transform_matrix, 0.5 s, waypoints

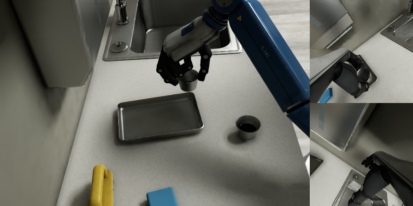R 824 -124 315, 0 0 -100, 100 0 0, 136, tips 21 -15 175, 30 148 177, 6 149 178, -18 150 173, -40 147 146. L 718 119 112, -2 0 -100, -100 0 2, 53, tips 21 -26 177, 33 -100 178, 9 -100 178, -14 -60 80, -31 -60 73. Camera 698 945 771, 11 -73 -67, -99 -5 -11
right matrix: -0.001 1.000 -0.001 0.824 1.000 0.001 -0.001 -0.124 -0.001 -0.001 -1.000 0.315; gripper: 0.136; thumb: 0.021 -0.015 0.175; index: 0.030 0.148 0.177; middle: 0.006 0.149 0.178; ring: -0.018 0.150 0.173; little: -0.040 0.147 0.146
left matrix: -0.004 -1.000 -0.016 0.718 -1.000 0.004 0.002 0.119 -0.002 0.016 -1.000 0.112; gripper: 0.053; thumb: 0.021 -0.026 0.177; index: 0.033 -0.100 0.178; middle: 0.009 -0.100 0.178; ring: -0.014 -0.060 0.080; little: -0.031 -0.060 0.073

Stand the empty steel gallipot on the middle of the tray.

right matrix: 0.000 1.000 -0.001 0.824 1.000 0.000 -0.001 -0.123 -0.001 -0.001 -1.000 0.315
left matrix: 0.001 -1.000 -0.002 0.799 -1.000 -0.001 0.000 0.179 0.000 0.002 -1.000 0.081; gripper: 0.038; thumb: 0.022 -0.036 0.175; index: 0.033 -0.095 0.178; middle: 0.009 -0.096 0.177; ring: -0.015 -0.061 0.079
